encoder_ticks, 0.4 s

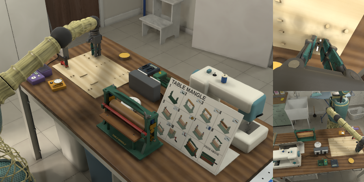R joints 113 -1 45 53 -43 -74 40, 948 70 35, 0 0 -100, 7 100 0, 24. Torso joints 447. Base. Camera -267 -1744 1204, 54 62 -57, 75 -66 -1
3337,2041,2561,2652,1564,1211,2509,24,447,0,0,2048

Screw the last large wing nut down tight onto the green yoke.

3337,2040,2561,2652,1564,1212,2509,0,447,0,0,2048
